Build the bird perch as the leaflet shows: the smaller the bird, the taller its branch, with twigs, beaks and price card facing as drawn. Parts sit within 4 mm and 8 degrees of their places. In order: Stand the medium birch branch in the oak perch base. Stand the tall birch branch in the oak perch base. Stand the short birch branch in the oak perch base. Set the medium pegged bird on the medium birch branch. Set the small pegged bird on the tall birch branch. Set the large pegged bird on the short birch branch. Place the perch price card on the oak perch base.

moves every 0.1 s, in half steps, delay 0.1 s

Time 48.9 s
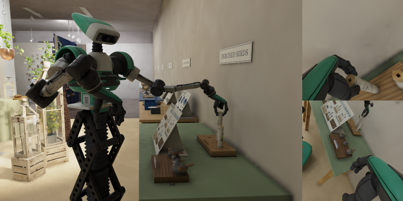C507 R461538446500600500575500566061t514509624i524585625m506585625r490540566l478539559e387516481 L613564611501600499400501498023t515473624i524437625m506433626r490457556l478459551e511523649

Lt500501500i500499500m500499500
Lt500501500i500499500
Lt500502500i500498500m500498500
Lt500502500i500497500m500498500
Lt500505500i500493500m500494500r500501501l500501501
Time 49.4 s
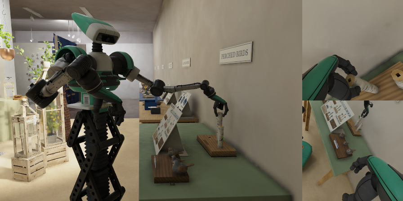C507 R461538446500600500575500566061t514509624i524585625m506585625r490540566l478539559e387516481 L613564611501600499400501498029t515476624i524434625m506431626r490457556l478458551e511523649

Lt500509500i500489500m500491500r500501502
Lt500507500r500502506l501502505
Lt500504500i500494500m500496499r500501504l501501504
Lr500502507
Lr500501505l500499503
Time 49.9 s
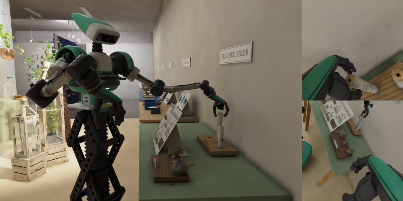C507 R461538446500600500575500566061t514509624i524585625m506585625r490540566l478539559e387516481 L612564611501600499400501498046t515484624i524423625m506422625r490459561l479460555e511523649

Ll500500503
Lr500500502
hold
Ll500500501
L500494500
L500476500
